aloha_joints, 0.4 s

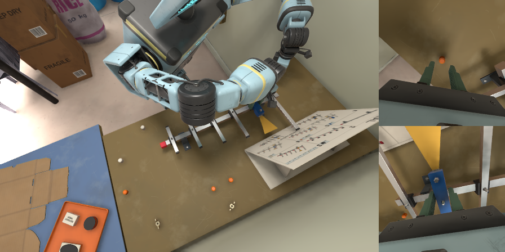R joints 141 10 -113 93 -70 71 -74, 487 -4 104, 1 0 -100, -50 -86 0, 32. L joints 131 50 -108 110 -86 79 69, 486 244 64, 0 0 -100, 17 -99 0, 36. Torso joints 362. Base. Camera 539 -465 779, -31 28 -91, 80 59 -9
[2.292, 0.873, -1.878, 1.929, -1.508, 1.376, 1.202, 0.33, 2.468, 0.173, -1.969, 1.630, -1.214, 1.238, -1.288, 0.29, 0.362, 0.000, 0.000, 0.000]

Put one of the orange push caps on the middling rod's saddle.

[2.293, 0.874, -1.878, 1.930, -1.508, 1.376, 1.203, 0.33, 2.484, 0.180, -1.955, 1.629, -1.200, 1.258, -1.295, 0.34, 0.362, 0.000, 0.000, 0.000]
